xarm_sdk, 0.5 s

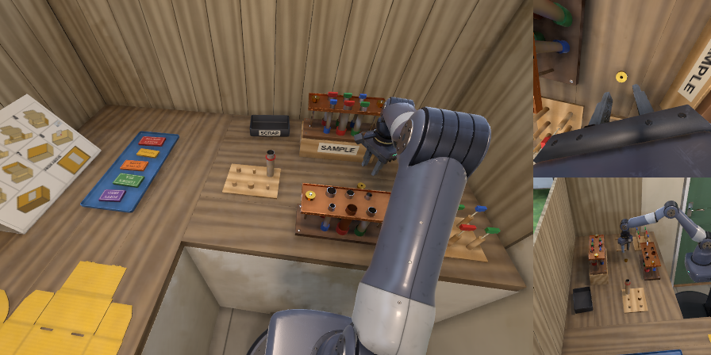R 641 -97 120, 0 0 -100, 82 57 0, 39. Base. Camera 19 166 702, 66 11 -75, 17 -99 0
arm.set_servo_cartesian([641.1, -97.4, 119.7, 179.8, 0.2, 124.7])
arm.set_gripper_position(303)
base.move(0.0, 0.0, 0.0)

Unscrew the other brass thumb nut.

arm.set_servo_cartesian([601.6, -52.6, 204.9, 180.0, 0.2, 98.6])
base.move(0.0, 0.2, 0.0)
